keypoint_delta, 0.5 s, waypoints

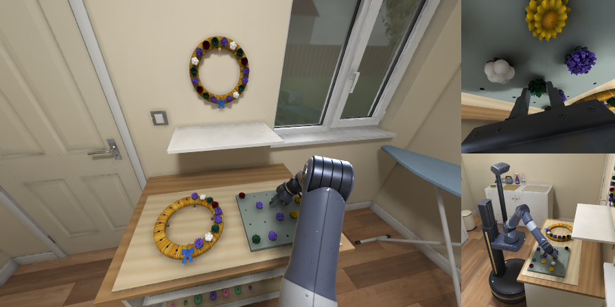R 228 635 577, -48 86 17, -34 -1 -94, 36. Base. Head -10 30. Camera 691, 0 50 87, 100 0 0

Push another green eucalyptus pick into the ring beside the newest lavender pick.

R500497500487499466512500534 B500500500
